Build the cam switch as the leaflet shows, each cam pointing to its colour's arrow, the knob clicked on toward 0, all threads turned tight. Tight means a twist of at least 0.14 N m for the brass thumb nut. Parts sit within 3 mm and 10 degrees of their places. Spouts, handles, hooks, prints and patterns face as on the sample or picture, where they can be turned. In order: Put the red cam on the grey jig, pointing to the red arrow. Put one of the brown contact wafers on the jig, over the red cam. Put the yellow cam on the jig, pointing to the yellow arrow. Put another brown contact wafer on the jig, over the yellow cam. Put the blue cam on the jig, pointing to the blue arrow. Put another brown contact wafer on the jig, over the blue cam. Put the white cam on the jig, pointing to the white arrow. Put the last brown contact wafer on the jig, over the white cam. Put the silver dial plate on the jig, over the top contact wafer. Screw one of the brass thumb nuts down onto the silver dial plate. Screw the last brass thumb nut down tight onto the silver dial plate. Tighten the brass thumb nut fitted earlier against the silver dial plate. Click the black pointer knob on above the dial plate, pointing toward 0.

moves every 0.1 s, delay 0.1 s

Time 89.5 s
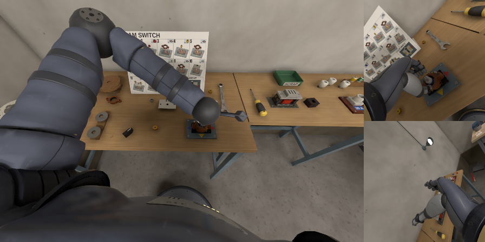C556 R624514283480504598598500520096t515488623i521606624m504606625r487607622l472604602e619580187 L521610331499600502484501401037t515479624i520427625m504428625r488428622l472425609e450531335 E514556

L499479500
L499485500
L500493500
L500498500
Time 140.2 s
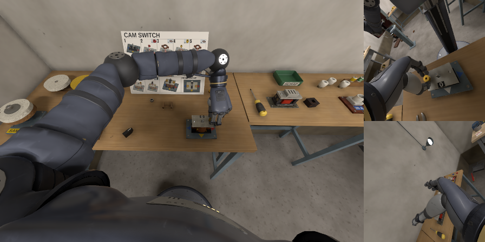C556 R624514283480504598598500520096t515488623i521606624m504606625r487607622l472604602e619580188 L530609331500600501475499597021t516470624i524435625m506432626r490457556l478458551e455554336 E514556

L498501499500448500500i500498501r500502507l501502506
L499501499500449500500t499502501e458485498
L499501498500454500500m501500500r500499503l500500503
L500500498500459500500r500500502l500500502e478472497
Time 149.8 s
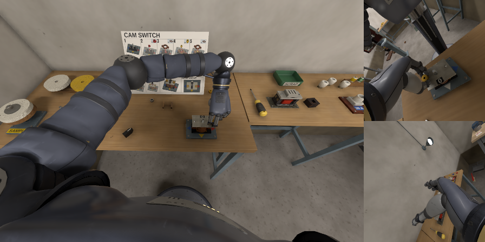C556 R624514283480504598598500520096t515488623i521606624m504606625r487607622l472604602e619580187 L530611331501600500518500598012t517465623i524438624m506437625r490457556l478458551e461556335 E514556

L501499499500535501500e528493492
L500499499500521501500
L500499499501510501500
Lt497478490
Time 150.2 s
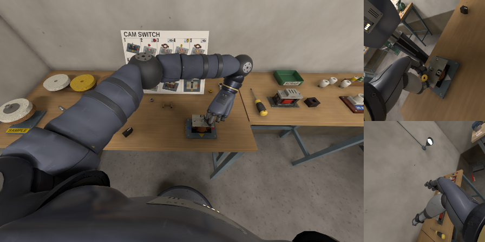C556 R624514283480504598598500520096t515488623i521606624m504606625r487607622l472604602e619579188 L530610331500600499558500581012t517465623i524438624m506437625r490457556l478458551e473552331 E514556

hold
hold
L499496499501496500500t498486496i499505499m500508497
L499494499501488500500t500498500i500501500m500501500
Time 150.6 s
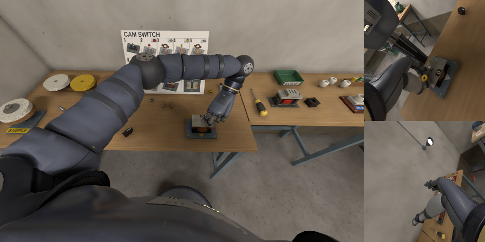C556 R624514283480504598598500520096t515488623i521606624m504606625r487607622l472604602e619579188 L530610331500600499559500581013t516466623i524438624m506437625r490457556l478458551e474552331 E514556

L499494499501472501500t501501500i500499500m500499500
L499495499500456501500t501502499i500498499m500498499e469502509
L498498499500449500500t501502499i500496499m500497499e456503510
L497500500500448500500t501502500i500496500m500496500
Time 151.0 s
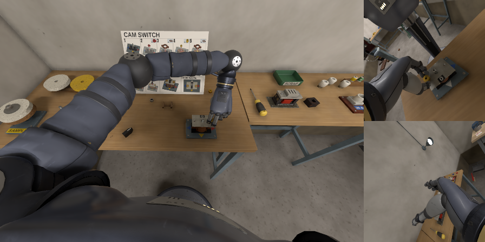C556 R624514283480504598598500520096t515488623i521606624m504606625r487607622l472604602e619580188 L530609331500600500514500599018t516469623i524436624m506435625r490457556l478458551e465554334 E514556

L498501500500448500500i500498500m500498500e447503505
L499501499500447499500t500503500r500501501l500500501
L499500498500447499500t499503500i500500501m500499500r500502503l500502504e450492500
L499500498500448500500t499503500i500499501r500501503l500501503
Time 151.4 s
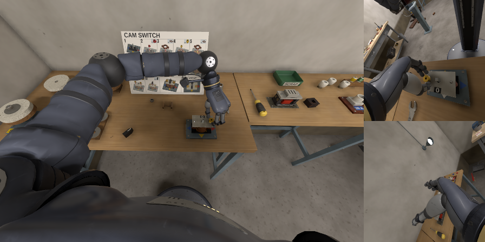C556 R624514283480504598598500520096t515488623i521606624m504606625r487607622l472604602e619580188 L530609331500600500440500580024t516472623i524434624m506433625r490458557l478458551e444555336 E514556

L499500499500454500500t499502501i500498501r500501506l501502505
L500500499500460499500t499502501l501500503e480474497
L500500499501463500500r500500504l500499503
L500500499500465500500r500500502l500500502
